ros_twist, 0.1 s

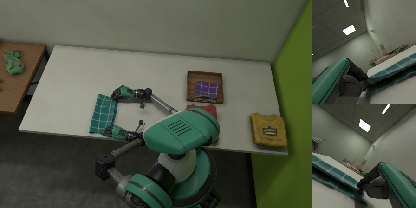R 657 -244 827, 63 49 -61, 53 30 79, 0, tips 14 53 121, 23 50 126, 8 56 129, -13 47 122, -28 49 110. L 532 -41 828, 77 21 -61, -53 -32 -78, 0, tips 16 -49 122, 22 -55 127, 5 -39 121, -12 -47 122, -27 -85 110. Base. Camera -142 454 2262, 32 -47 -82, -81 -59 2

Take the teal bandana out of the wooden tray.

right_twist: {linear: {x: 0.000, y: 0.000, z: 0.000}, angular: {x: 0.00, y: 0.00, z: 0.00}}
right_gripper: {position: 0.000}
right_thumb: {thumb_x: 0.000, thumb_y: 0.000, thumb_z: 0.000}
right_index: {index_x: 0.000, index_y: 0.000, index_z: 0.000}
right_middle: {middle_x: 0.000, middle_y: 0.000, middle_z: 0.000}
right_ring: {ring_x: 0.000, ring_y: 0.000, ring_z: 0.000}
right_little: {little_x: 0.000, little_y: 0.000, little_z: 0.000}
left_twist: {linear: {x: 0.000, y: 0.000, z: 0.000}, angular: {x: 0.00, y: 0.00, z: 0.00}}
left_gripper: {position: 0.000}
left_thumb: {thumb_x: 0.000, thumb_y: 0.000, thumb_z: 0.000}
left_index: {index_x: 0.000, index_y: 0.000, index_z: 0.000}
left_middle: {middle_x: 0.000, middle_y: 0.000, middle_z: 0.000}
left_ring: {ring_x: 0.000, ring_y: 0.000, ring_z: 0.000}
left_little: {little_x: 0.000, little_y: 0.000, little_z: 0.000}
cmd_vel: {linear: {x: 0.000, y: 0.000}, angular: {z: 0.00}}
